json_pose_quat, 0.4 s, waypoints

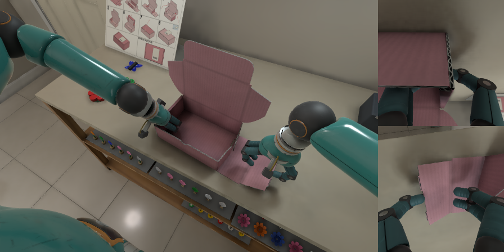R 490 -204 800, 0 12 -99, 10 99 12, 50, tips 0 -38 131, 12 30 131, -12 29 131. L 518 120 777, 44 -5 -90, 13 99 2, 4, tips 0 15 129, 12 -7 129, -12 -6 130. Base. Camera 206 -155 1320, 49 31 -81, 48 -87 -4
{"right": {"position": [0.490, -0.204, 0.800], "rotation": [0.001, -0.049, -0.997, -0.061], "gripper": 0.050, "thumb": [0.000, -0.038, 0.131], "index": [0.012, 0.030, 0.131], "middle": [-0.012, 0.029, 0.131]}, "left": {"position": [0.518, 0.120, 0.777], "rotation": [0.227, 0.067, 0.972, -0.008], "gripper": 0.004, "thumb": [0.000, 0.015, 0.129], "index": [0.012, -0.007, 0.129], "middle": [-0.012, -0.006, 0.130]}, "base": [0.000, 0.000, 0.000]}

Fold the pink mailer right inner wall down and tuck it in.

{"right": {"position": [0.491, -0.196, 0.819], "rotation": [0.000, -0.043, -0.994, -0.099], "gripper": 0.032, "thumb": [0.000, -0.019, 0.126], "middle": [-0.012, 0.030, 0.131]}, "left": {"position": [0.518, 0.115, 0.776], "rotation": [0.225, 0.070, 0.972, -0.011], "gripper": 0.000, "thumb": [0.000, -0.001, 0.117], "index": [0.012, -0.003, 0.127], "middle": [-0.012, 0.005, 0.124]}, "base": [0.000, 0.000, 0.001]}
